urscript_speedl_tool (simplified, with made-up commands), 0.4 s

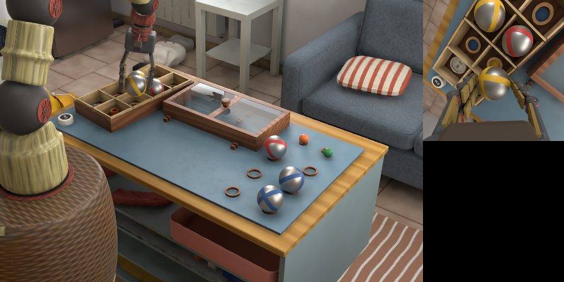R -249 919 1772, -17 99 -1, 99 17 2, 69. Base. Camera 1045, 0 54 84, 100 0 0

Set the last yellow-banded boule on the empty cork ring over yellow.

speedl(in_tool([0.040, -0.023, 0.029, 0.00, 0.00, 0.00]), a=5)
rq_move(141)
set_base([0.000, 0.000, 0.000])
